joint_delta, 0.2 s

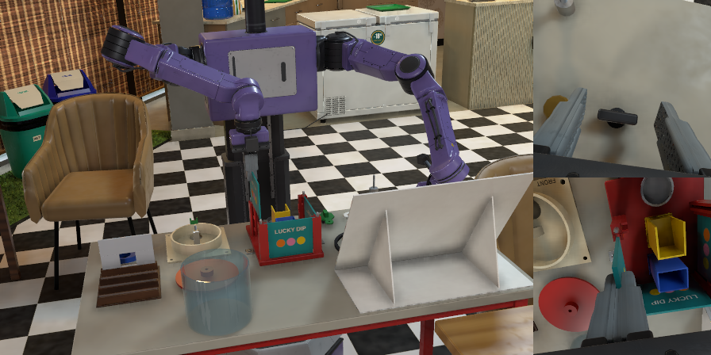R joints 117 33 57 115 -53 -78 95, 425 -100 205, 0 0 -100, 1 100 0, 3. L joints 86 35 50 53 -20 -113 46, 475 363 60, -61 1 -79, 1 100 0, 67. Torso joints 785. Base. Camera 1896 -327 770, -92 17 -36, 20 98 -5

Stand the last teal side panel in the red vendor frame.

R481494488497470523499497 B500500500
